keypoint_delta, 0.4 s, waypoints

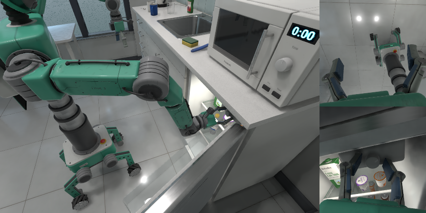R 296 553 519, 95 0 31, 28 42 -86, 46. L -260 369 987, 0 100 0, 53 0 -85, 116. Base. Camera 1325, -4 68 73, 100 5 0

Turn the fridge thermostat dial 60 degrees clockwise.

R500500500507510479493490521 L500500500500500500500500500 B500500500
